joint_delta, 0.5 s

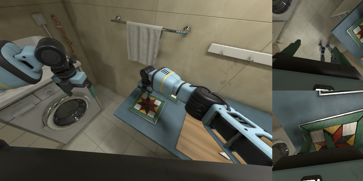R joints 93 1 -81 45 70 -83 72, 605 -35 815, 0 0 -100, -47 -88 0, 42. L joints 109 60 -78 118 92 -98 57, 432 286 1011, 0 0 -100, 0 -100 0, 110. Torso joints 443. Base. Camera 171 5 1353, 66 4 -75, 7 -100 0

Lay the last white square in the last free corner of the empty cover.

R496496500490498506495494 B500500500
